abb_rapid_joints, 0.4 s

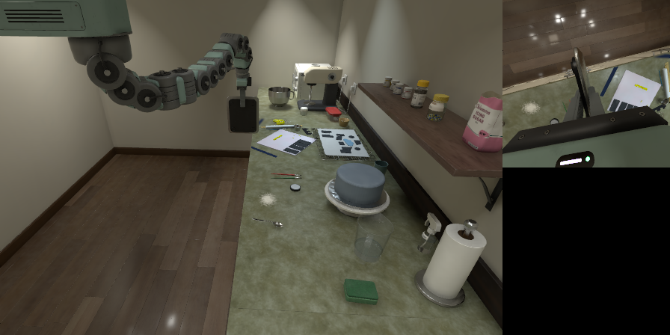R joints -29 31 -20 6 4 -36 70, 448 607 1277, 0 14 -99, -1 99 14, 14. Torso joints 588. Base. Camera 590 -828 1727, -6 86 -50, 100 7 0
MoveAbsJ [-28.8,30.7,-20.3,6.1,4.4,-36.1,70.5], vmax, fine, tool0;
g_MoveTo 13.8;
Set_torso [588.4];
Set_base [0.0,0.0,0.0];

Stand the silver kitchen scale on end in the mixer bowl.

MoveAbsJ [-28.8,30.7,-20.2,6.2,4.5,-36.1,70.4], vmax, fine, tool0;
g_MoveTo 0.0;
Set_base [12.2,63.0,0.0];
